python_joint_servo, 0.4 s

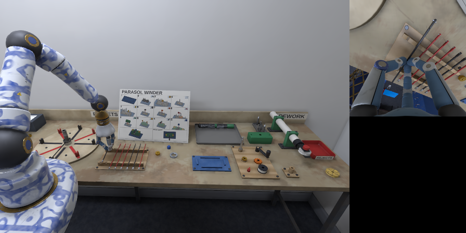R joints -15 43 -38 122 52 32 24, 427 -110 65, 0 1 -100, 8 -100 0, 0, tips 0 -11 146, 5 3 146, -6 3 146. Torso joints 591. Base. Camera -345 -481 681, 87 4 -49, 4 -100 -1
arm.servo_j([-0.261, 0.749, -0.657, 2.132, 0.908, 0.564, 0.417])
arm.gripper.move(0.000)
arm.move_thumb(0.000, -0.011, 0.146)
arm.move_index(0.005, 0.003, 0.146)
arm.move_middle(-0.006, 0.003, 0.146)
torso.move(0.591)
base.move(0.000, 0.000, 0.000)

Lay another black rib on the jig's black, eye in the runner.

arm.servo_j([-0.388, 0.686, -0.604, 2.018, 0.636, 0.637, 0.202])
arm.gripper.move(0.009)
arm.move_thumb(0.000, 0.005, 0.137)
arm.move_index(-0.016, -0.009, 0.131)
arm.move_middle(0.013, -0.008, 0.131)
